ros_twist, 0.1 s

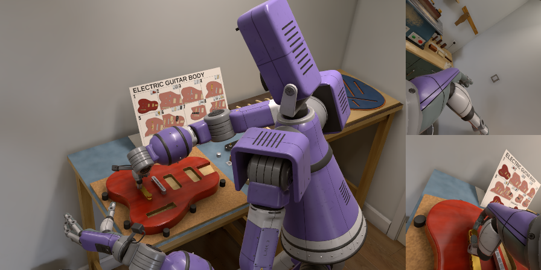R 543 51 65, 0 -1 -100, 51 -86 1, 5, tips 15 32 107, 18 60 108, 7 45 63, -10 43 56. L 431 432 309, 72 -70 0, -69 -71 12, 96, tips 15 12 123, 21 -106 124, 4 -106 125, -13 -107 122. Base. Camera -185 1080 1181, 35 -74 -58, -89 -46 5

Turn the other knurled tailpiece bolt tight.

right_twist: {linear: {x: 0.000, y: 0.000, z: 0.000}, angular: {x: 0.00, y: 0.00, z: 0.00}}
right_gripper: {position: 0.005}
right_thumb: {thumb_x: 0.010, thumb_y: -0.010, thumb_z: 0.000}
right_index: {index_x: 0.000, index_y: 0.020, index_z: 0.000}
right_middle: {middle_x: 0.000, middle_y: 0.000, middle_z: 0.000}
right_ring: {ring_x: 0.000, ring_y: 0.000, ring_z: 0.000}
left_twist: {linear: {x: 0.000, y: 0.000, z: 0.000}, angular: {x: 0.00, y: 0.00, z: 0.00}}
left_gripper: {position: 0.096}
left_thumb: {thumb_x: 0.000, thumb_y: 0.000, thumb_z: 0.000}
left_index: {index_x: 0.000, index_y: 0.000, index_z: 0.000}
left_middle: {middle_x: 0.000, middle_y: 0.000, middle_z: 0.000}
left_ring: {ring_x: 0.000, ring_y: 0.000, ring_z: 0.000}
cmd_vel: {linear: {x: 0.000, y: 0.000}, angular: {z: 0.00}}
